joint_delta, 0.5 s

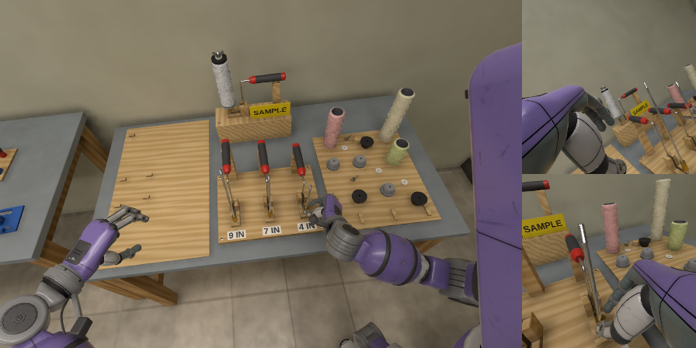R joints 28 14 -39 113 -33 -85 117, 479 -99 81, 56 26 -79, 42 -91 0, 8, tips 16 30 124, 16 60 125, 6 45 63, -10 43 56. L joints 54 55 -5 78 115 -71 -53, 550 335 312, 27 -53 -81, -58 58 -57, 51, tips 15 -14 124, 24 -80 125, 6 -79 125, -10 -40 66. Torso joints 448. Base. Camera 212 189 861, 49 -24 -84, -51 -86 -6

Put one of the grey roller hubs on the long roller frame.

R502675638640732493372527t500483500i499521500m500499509r500498509 L501500500500500500500500t500500500r500500500 B500500500
